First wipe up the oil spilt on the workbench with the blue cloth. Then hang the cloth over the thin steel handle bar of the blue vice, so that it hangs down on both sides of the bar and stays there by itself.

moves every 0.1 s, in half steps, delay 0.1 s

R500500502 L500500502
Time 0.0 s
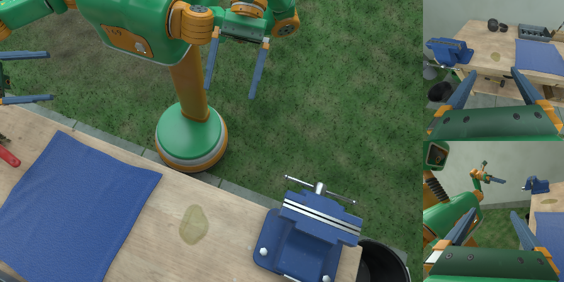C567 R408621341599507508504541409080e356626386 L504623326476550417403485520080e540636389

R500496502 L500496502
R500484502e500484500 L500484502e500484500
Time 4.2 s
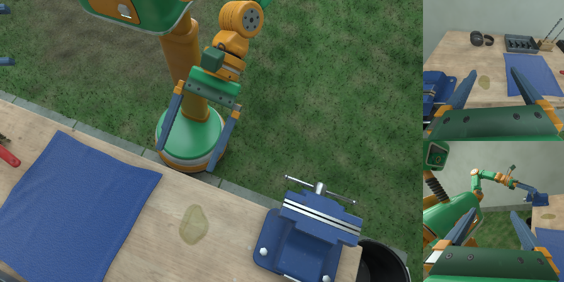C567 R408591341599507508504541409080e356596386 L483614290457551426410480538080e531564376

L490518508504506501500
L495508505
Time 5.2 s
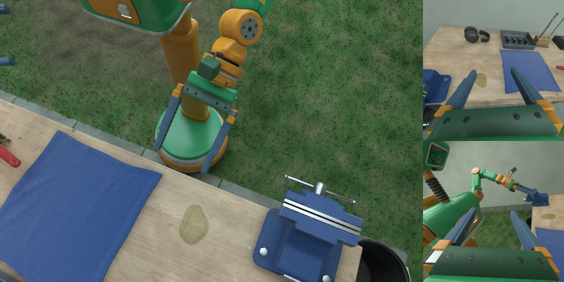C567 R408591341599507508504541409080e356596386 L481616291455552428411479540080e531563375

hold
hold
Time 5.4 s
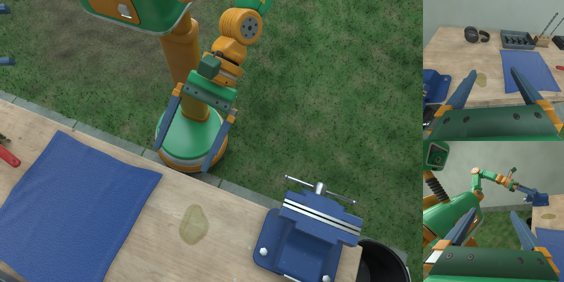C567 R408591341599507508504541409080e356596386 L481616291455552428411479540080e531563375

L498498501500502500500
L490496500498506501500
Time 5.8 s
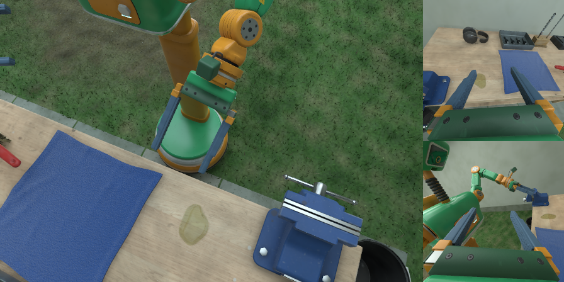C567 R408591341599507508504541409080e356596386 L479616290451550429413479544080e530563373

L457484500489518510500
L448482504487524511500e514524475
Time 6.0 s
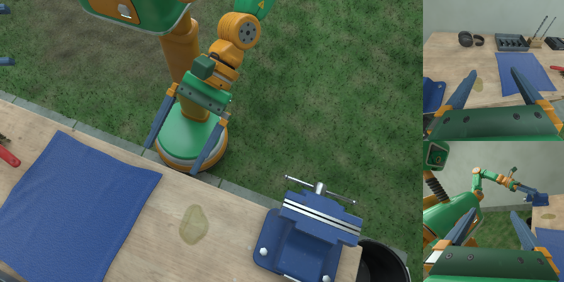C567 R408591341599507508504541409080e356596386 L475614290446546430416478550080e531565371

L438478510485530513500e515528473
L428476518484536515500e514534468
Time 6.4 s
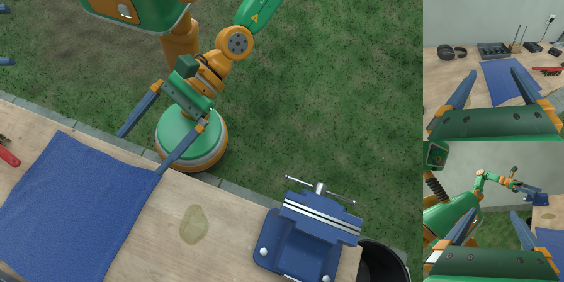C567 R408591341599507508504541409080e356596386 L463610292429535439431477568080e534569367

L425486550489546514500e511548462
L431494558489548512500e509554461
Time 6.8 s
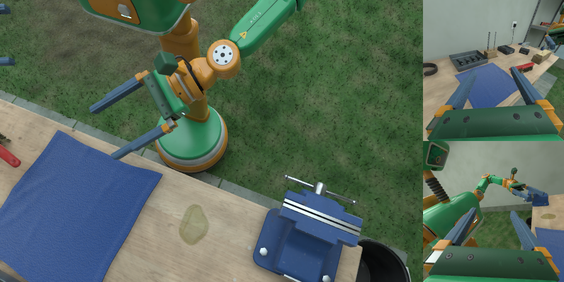C567 R408591341599507508504541409080e356596386 L446608304408523468463479590080e536582358

L458530564493546496500e500564465
L471544555492538490500e497568469
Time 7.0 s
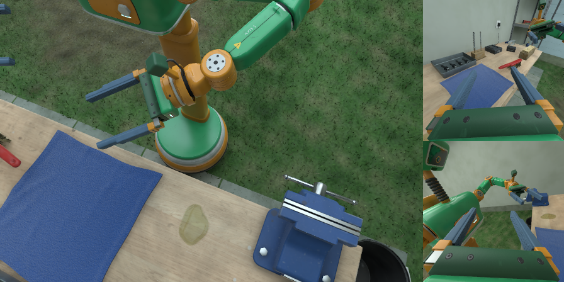C567 R408591341599507508504541409080e356596386 L442611310404523483478482596080e536588354

L480556543493532484500
L489568528493524478500
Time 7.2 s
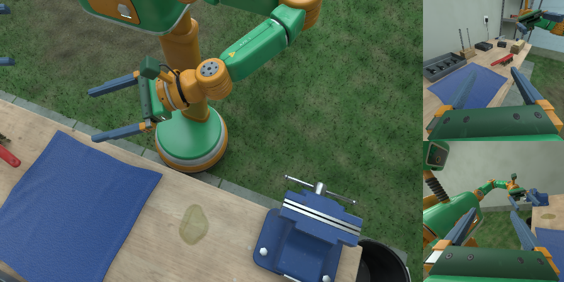C567 R408591341599507508504541409080e356595386 L439616315404527494489486598080e535595351

L498576510494514474500e484566480
L502578492494506472500e480566481
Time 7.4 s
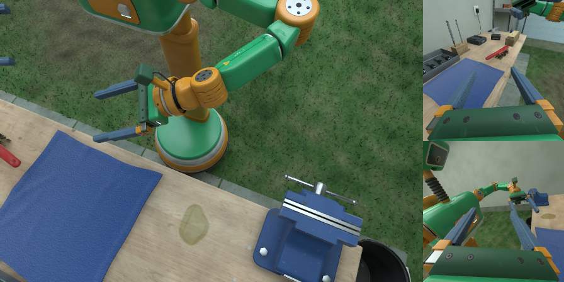C567 R408591341599507508504541409080e356595386 L438624316406535499494489599080e534602349

L507578477495496470500e478566487
L510576465495488470500e476558488
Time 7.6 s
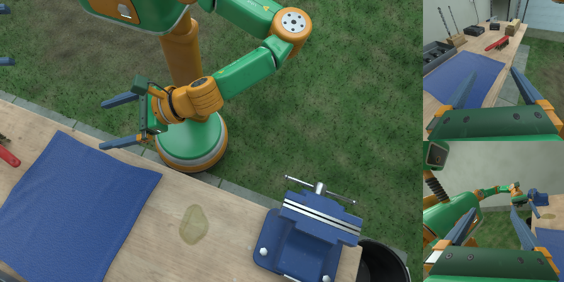C567 R408591341599507508504541409080e356596386 L439632313410544498493491599080e532609348

L514572456496480472500e477552493
L517564453498476475500e477546495
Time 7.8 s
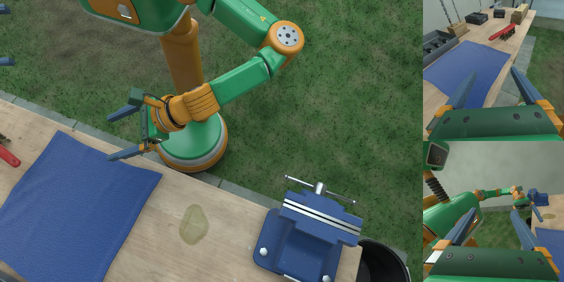C567 R408591341599507508504541409080e356596386 L440640308415552492486494599080e529615347

L522556452497474477500e476542496
L523548454496474481500e478536499
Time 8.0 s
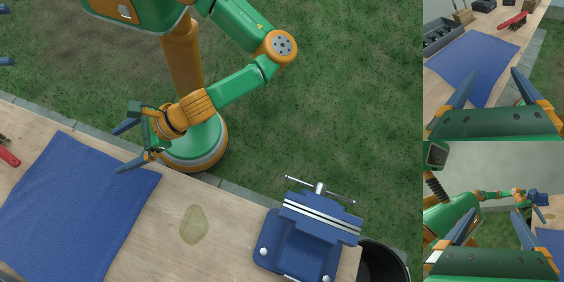C567 R408591341599507508504541409080e356596386 L442646303421559484477495597080e527619347

L523540456498474483500e480532499
L521532464499476485500e482526500
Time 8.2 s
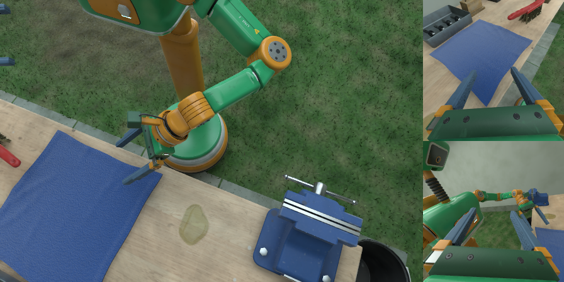C567 R408591341599507508504541409080e356596386 L444649299424562478470497595080e526621347

L517522471498480489500e484520498
L513516480500484492500e488514499
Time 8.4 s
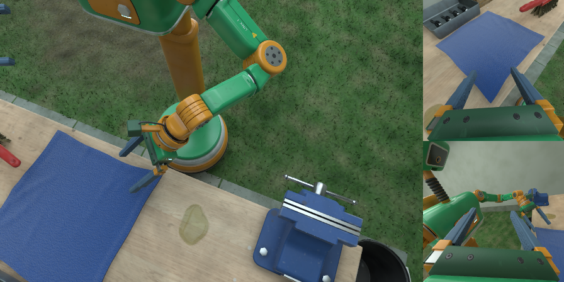C567 R408591341599507508504541409080e356596386 L446653295430566471461499592080e523625347

L509510490499490496500
L505502497
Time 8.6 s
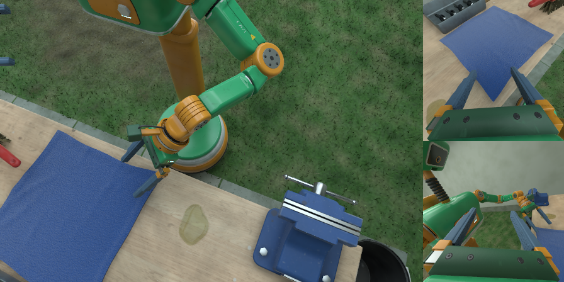C567 R408591341599507508504541409080e356595386 L447654293433567469457499590080e523626347

hold
hold
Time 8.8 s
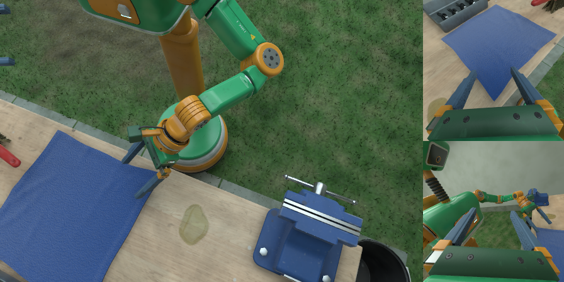C567 R408591341599507508504541409080e356596386 L447654293433567468457500590080e523626347

hold
L500518502500500500494
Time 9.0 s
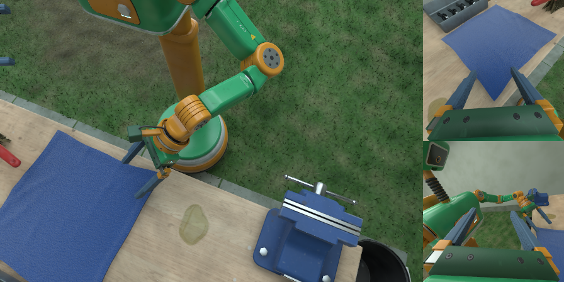C567 R408591341599507508504541409080e356596386 L447654293433567468457500590080e523626347

L500538502500500498490
L499546504
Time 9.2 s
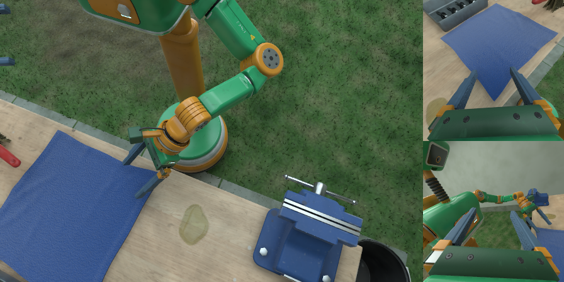C567 R408591341599507508504541409080e356596386 L447658293433567468457500590070e522627348

L499540504
L499530504
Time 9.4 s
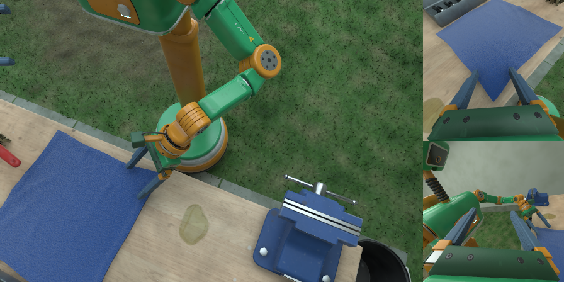C567 R408591341599507508504541409080e356596386 L447662293433567468457500590070e522628349

L501522502
L501518502
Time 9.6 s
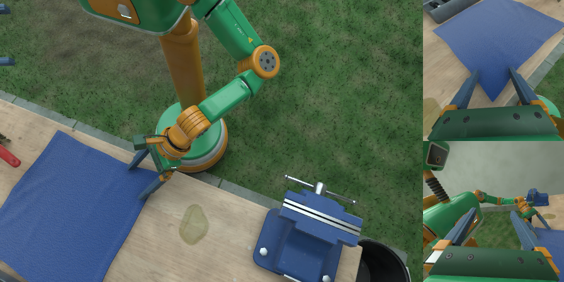C567 R408591341599507508504541409080e356596386 L447664293433567468457500590070e521629349

L501518502
L501520502
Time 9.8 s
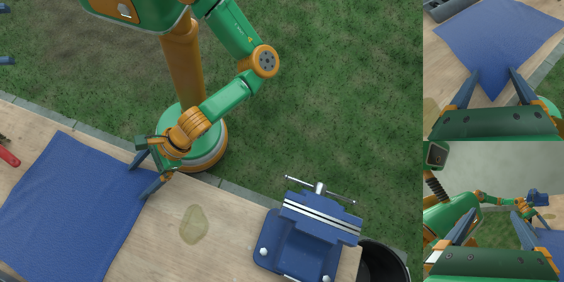C567 R408591342599507508504541409080e356595386 L447665293432566468457500590070e521630350

hold
hold
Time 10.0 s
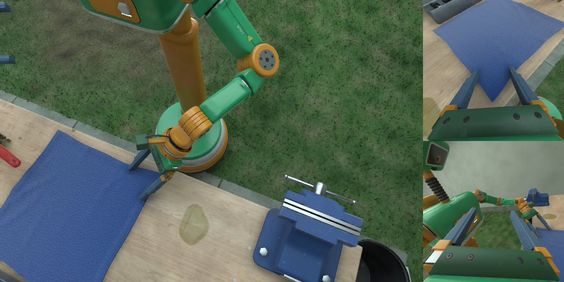C567 R408591342599507508504541409080e356596386 L447665293432565467457500590070e521630350

L501512502501500496494
L503508503501500494490
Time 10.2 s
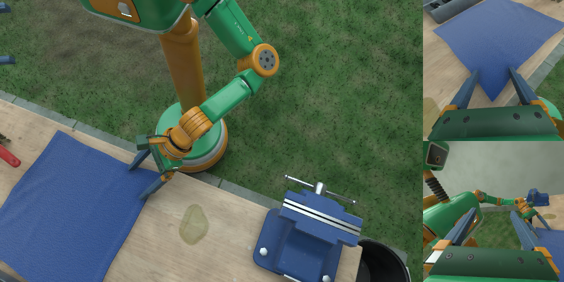C567 R408591342599507508504541409080e356596386 L447664293432565468457500590070e521630350

L503506503501500494490
L506508501501500496490
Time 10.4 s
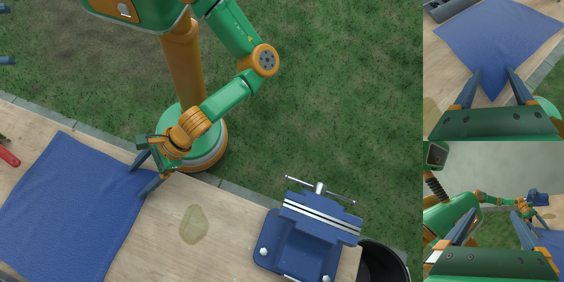C567 R408591342599507508504541409080e356596386 L447664293433566468457500590059e521629350

L508508502500500498490
L507508504500500498490
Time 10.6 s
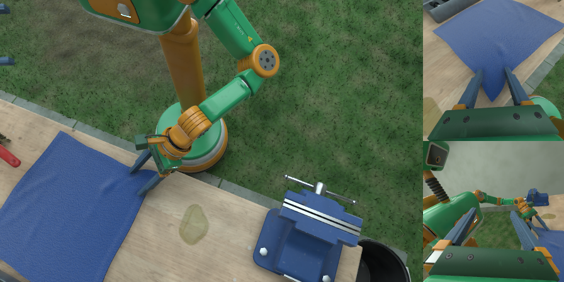C567 R408591341599507508504541409080e356596386 L447664293432566468457500590049e522629350

L507508504500500498490
L508508502501500496490
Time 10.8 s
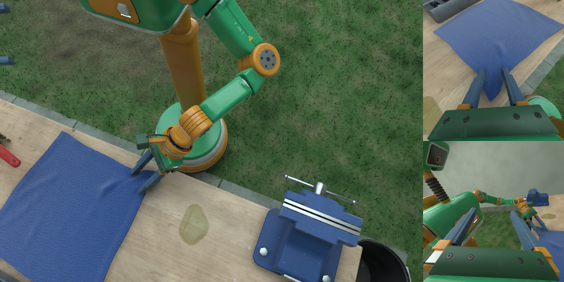C567 R408591342599507508504541409080e356596386 L447664293432566468457500590040e522629350

L508508502501500496490
L507508504500500498490
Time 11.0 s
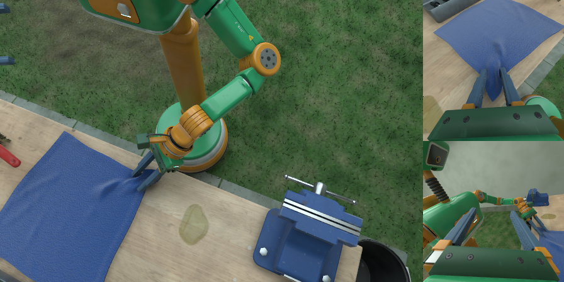C567 R408591342599507508504541409080e356596386 L447664293433566468457500590030e522629350

L507508504500500498490
L505508503500500498490
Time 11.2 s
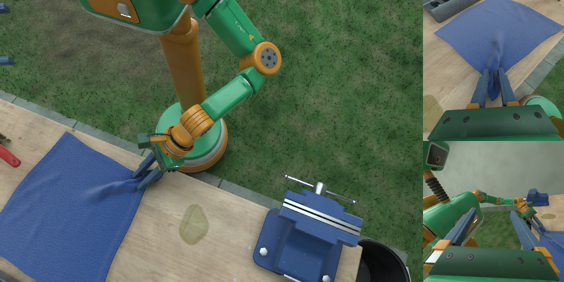C567 R408591342599507508504541409080e356596386 L448664294432566467456500590021e523629350

L507508504501500496490
L508508502501502496494
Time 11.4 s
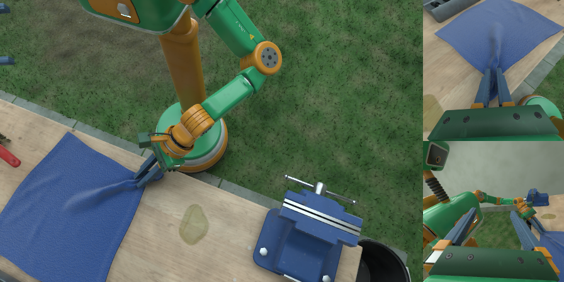C567 R408591342599507508504541409080e356596386 L448664294433566467456500590012e523629351

L508510502502502499494
L508510502502500499500
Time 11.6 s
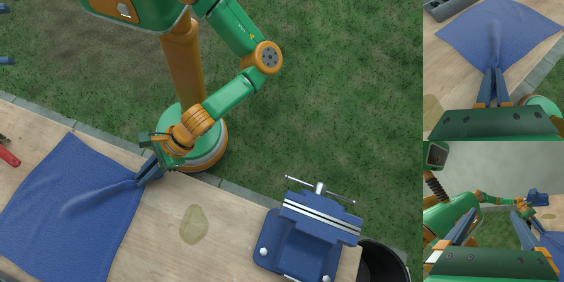C567 R408591342599507508504541409080e356596386 L448664294432566468457500590009e523628351

hold
hold
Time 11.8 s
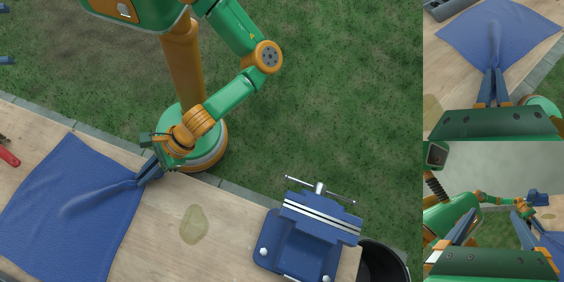C567 R408591342599507508504541409080e356596386 L448664294432566467457500590009e523628351

L531506483501490496500
L557504460503480497500
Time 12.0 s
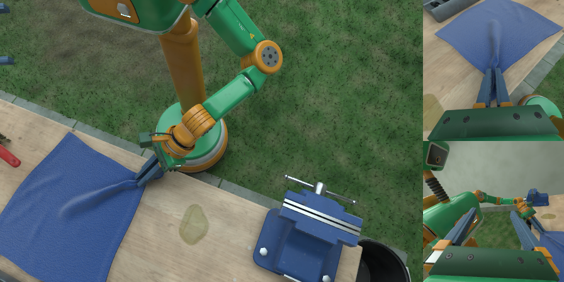C567 R408591342599507508504541409080e356596386 L449664294432566467456500590009e523628351

R504500499 L575502444502472499500
L579500436500470498500
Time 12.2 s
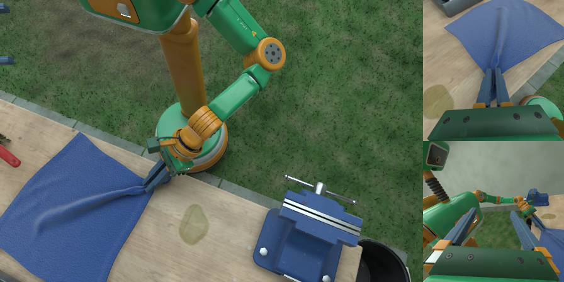C567 R408591341599507508504541409080e356596386 L457664287436566461447500585008e526626351

L579500436499470498500
L574498439498470500500
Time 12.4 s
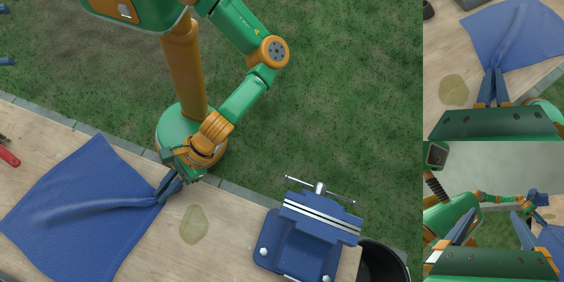C567 R408591341599507508504541409080e356596386 L465664280441566454439500579008e526625351

L567500442498474501500
L562500447496478501500
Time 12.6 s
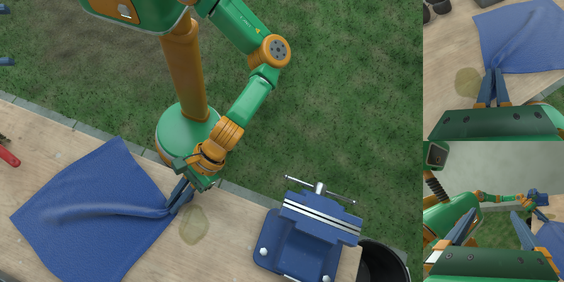C567 R408591341599507508504541409080e356596386 L472664274444566449432499573008e526625351

L561502457496482501500
L563504476498484501500e503502507
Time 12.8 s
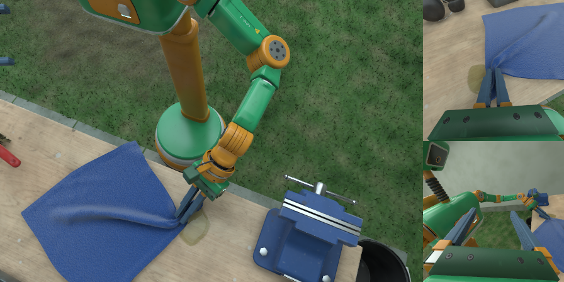C567 R408591341599507508504541409080e356596386 L477664269447564445428500569008e526624350

L559504512500486500500e522494528
L555502546e539482546
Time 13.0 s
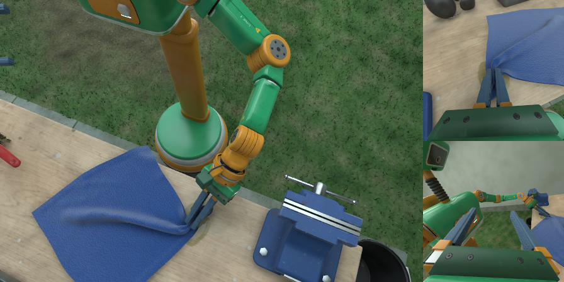C567 R408591341599507508504541409080e356596386 L483664269449564442425499566008e528624353

L549502563503494495500e540476557
L547502564
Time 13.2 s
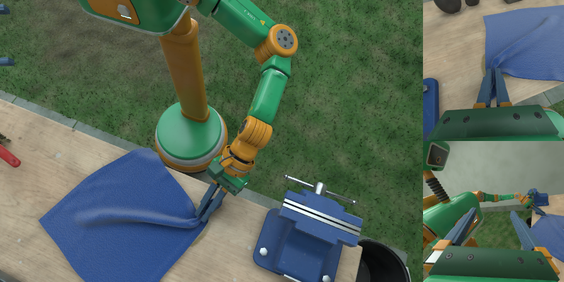C567 R408591341599507508504541409080e356596386 L488664275450564442424500565008e533622359

L542502557503496497500
L534502539503496497500
